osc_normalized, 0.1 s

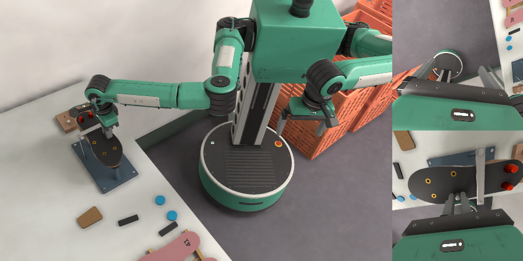R 420 -696 178, 1 -1 -100, -81 -59 0, 16. L 570 -97 386, 0 0 -100, 0 -100 0, 110. Base. Camera 1189 -475 1125, -64 8 -77, 3 100 7

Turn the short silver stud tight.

[0.000, 0.000, 0.000, -0.005, -0.010, -0.009, 0.43, 0.000, 0.000, 0.000, 0.000, 0.000, 0.000, -1.00, 0.000, 0.000, 0.000]
